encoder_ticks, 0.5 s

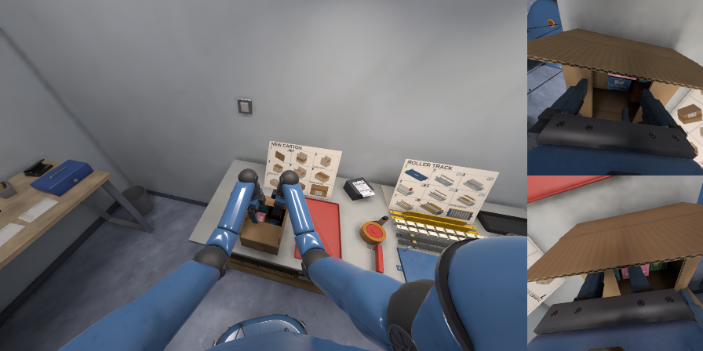R joints -2 23 85 9 -103 -59, 586 -163 142, 8 15 -99, -90 44 -1, 42. L joints -26 36 66 11 -103 -88, 564 -67 162, -9 -15 -98, 89 -45 -1, 94. Torso joints 774. Base. Camera 108 -13 882, 69 -12 -72, -17 -99 0
2022,2309,3016,2147,878,1376,42,1750,2461,2803,2168,875,1046,94,774,0,0,2048

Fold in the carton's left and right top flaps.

2021,2303,3018,2151,878,1377,42,1749,2499,2623,2165,1021,1021,94,774,0,0,2048
